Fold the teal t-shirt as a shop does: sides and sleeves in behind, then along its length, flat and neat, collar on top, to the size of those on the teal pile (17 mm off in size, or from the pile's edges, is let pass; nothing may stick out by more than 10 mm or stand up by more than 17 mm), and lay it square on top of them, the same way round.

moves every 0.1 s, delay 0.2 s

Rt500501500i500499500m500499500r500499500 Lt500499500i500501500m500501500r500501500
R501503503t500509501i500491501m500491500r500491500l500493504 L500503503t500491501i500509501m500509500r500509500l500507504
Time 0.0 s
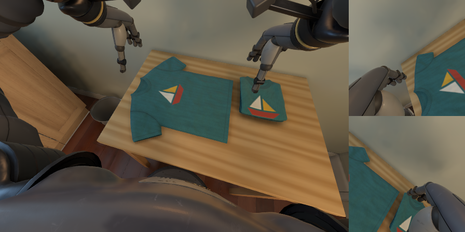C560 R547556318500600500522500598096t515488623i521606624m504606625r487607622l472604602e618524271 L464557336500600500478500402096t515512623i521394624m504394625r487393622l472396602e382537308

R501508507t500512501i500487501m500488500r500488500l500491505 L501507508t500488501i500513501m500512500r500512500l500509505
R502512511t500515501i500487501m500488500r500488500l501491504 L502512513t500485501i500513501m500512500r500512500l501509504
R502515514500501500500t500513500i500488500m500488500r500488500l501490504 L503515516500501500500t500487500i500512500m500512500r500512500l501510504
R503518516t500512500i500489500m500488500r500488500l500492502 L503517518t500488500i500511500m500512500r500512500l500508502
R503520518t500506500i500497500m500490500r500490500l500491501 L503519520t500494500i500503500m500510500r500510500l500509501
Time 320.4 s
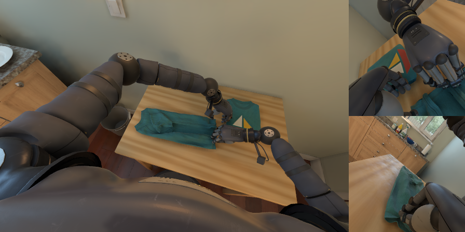C560 R546653303460591509411459520000t515544624i522550625m504551627r488547622l472549609e608605224 L551645330495600501402495521039t515480624i521426626m504425625r488425622l472423609e457566330

L499511501
L499512500
L499511500
L499511501500500499500
L499511500
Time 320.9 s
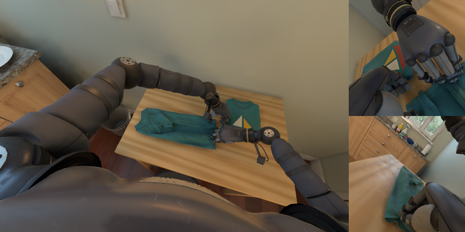C560 R546653303460591509411459520000t515544624i522550625m504551627r488547622l472549609e608605224 L551650330495600501402495521039t515480624i521426626m504425625r488425622l472423609e458569329

L498510500
L499508501
L499506500
L500503500
hold
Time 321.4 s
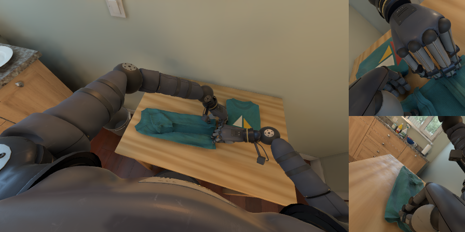C560 R546653303460591509411459520000t515544624i522550625m504551627r488547622l472549609e608605224 L550656330496600501402496521040t515480624i521426626m504425625r488425622l472423609e458573328

hold
L498501500t500497501i500505500m500503501r500504500l500504500
L496501501t500496501i500506500m500504501r500505500l500505500
L495502501500500501500t500495500i500506500m500505500r500505500l500505500
L495502501t500495500i500506500m500506500r500505500l500505500
L496502501500501501500t500495500i500506500m500506500r500505500l500505500
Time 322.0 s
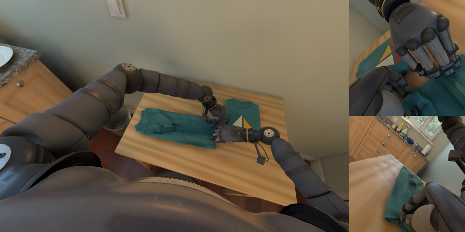C560 R546653303460591509411459520000t515544624i522550625m504551627r488547622l472549609e608605224 L549656330496600501402496521032t515477625i521431626m504428626r488429622l472427609e457573328

L496502501500500501500t500496500i500506500m500505500r500505500l500505500
L496502501501500501500t500496500i500506500m500506500r500505500l500505500
L496502501501500502500t500496500i500506500m500506500r500505500l500506500
L496502501500500502500t500496500i500506500m500506500r500505500l501506500
L497502501500500502500t500496500i500507499m500506499r500505500l501506500
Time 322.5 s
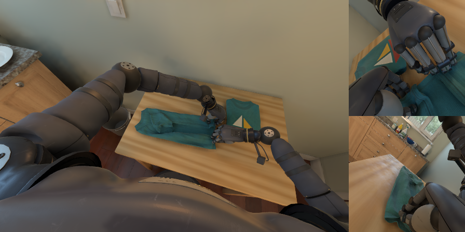C560 R546653303460591509411459520000t515544624i522550625m504551627r488547622l472549609e608605224 L548656331494600502403493522016t515470624i521440626m504438626r488437622l472435609e457572328

L496502501501500503500t500496500i500507499m500506499r500505500l500506500
L496502501501500503500t500496500i500506500m500505500r500505500l500505500e504493502
L497502501500500503500t500495500i500506499m500505500r500505500l500506500e504495501
Lt500494500i500507498m500505500r500505500l500506500
Lt500498499i500505498m500506499r500505500l500505500
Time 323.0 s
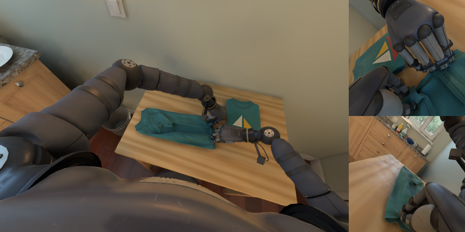C560 R546653303460591509411459520000t515544624i522550625m504551627r488547622l472549609e608605224 L546655331489599503403489522004t515466625i521447626m504445626r488445622l472445609e458570329

Li499503499m500507499r500505500
Lt501480493i498510496m500506496r500504500
Lt503464485i498518492m500508494
Lt506454476i498524488m501511493
hold
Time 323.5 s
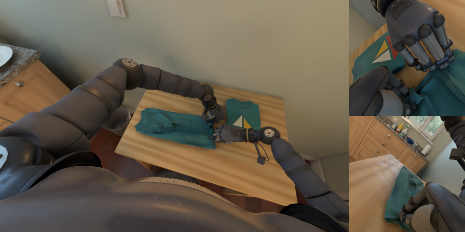C560 R546653303460591509411459520000t515544624i522550625m504551627r488547622l472549609e609605224 L546656331488599503403488522002t515465625i521448626m504449626r488452622l472451610e459570329

Lm501513493
hold
hold
R500498500 L501500499500500501500
R500496500 L502497499501500502500
R500493500499500499500 L504494499501500502500i498526487
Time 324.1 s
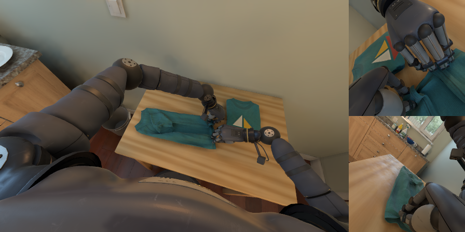C560 R546653303460591509411459520000t515544624i522550625m504551627r488547622l472549609e609605224 L546655331488599503403488522001t516463625i521447626m507447626r488453622l472451610e459570329

R499492500499500498500 L505491499501500503500
R498490500 L505489499501500504500m498514492
R498490500500500498500 L504489499501500504500t505457475
R498489500500500497500 L503488499i497527487
R498489500499501497500 L501486500500500502500m502514493
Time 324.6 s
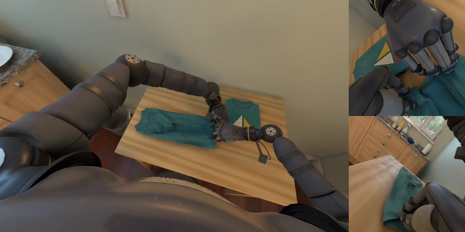C560 R545649303462592508410461520000t515544624i522550626m504551627r488547622l472549609e610604224 L548651330482598504404482521000t515463625i521447626m504447626r488453622l472451610e462566329

R496488501499501497500 L500486500500500501500t506456475
R496488501499501497500 L499486500500500499500m503514493
R496489501499501497500 L498486500i496527486m504514493
R495489501499501497500 L497487501
R495490501500501497500 L497488500499500499500t505455475m499515492e494490503
